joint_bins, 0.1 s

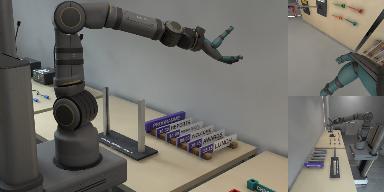R joints 69 -11 46 115 -49 1 -127, 533 -206 471, 86 -39 33, 27 -22 -94, 81, tips 13 -10 103, 20 89 104, 5 90 105. Torso joints 532. Base. Camera -556 -958 698, 65 70 -30, 74 -68 1

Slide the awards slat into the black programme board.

122 146 138 119 150 146 143 255 128 128 128 128 128 128 128 128 128 128 128 128 128
